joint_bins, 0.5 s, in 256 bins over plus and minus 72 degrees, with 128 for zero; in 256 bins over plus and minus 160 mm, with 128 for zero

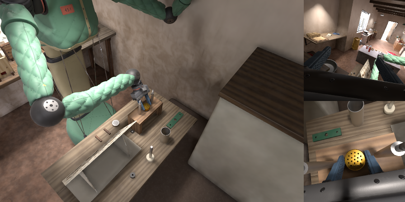R joints 68 28 -106 114 -152 81 103, 659 17 156, 54 -2 -84, -5 -100 0, 49. L joints 47 44 9 108 -70 79 -20, 703 409 855, 41 -91 -7, -91 -42 0, 110. Torso joints 881. Camera 1096 -593 1084, -35 54 -76, 79 60 6

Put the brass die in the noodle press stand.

127 127 127 126 127 126 129 90 128 128 128 128 128 128 128 255 128
